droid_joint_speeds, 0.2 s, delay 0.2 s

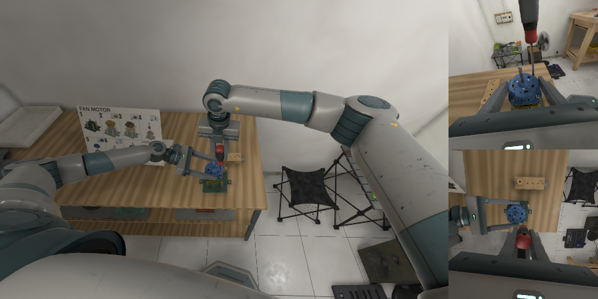R joints 82 -2 -91 91 -98 90 86, 509 150 1115, 0 0 -100, 14 -99 0, 31. L joints 31 58 -63 99 125 -33 96, 531 188 973, 23 -85 -47, -97 -26 0, 83. Torso joints 923. Base. Head 16 51. Camera 130 25 1643, 61 18 -78, 28 -96 0

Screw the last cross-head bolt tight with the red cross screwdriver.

[0.06, 0.00, -0.07, 0.01, 0.06, -0.09, -2.13, 1.00, 0.00, 0.00, 0.00, 0.00, 0.00, 0.00, 0.00, 0.43, 0.000, 0.000, 0.000, 0.00, 0.00, 0.00]
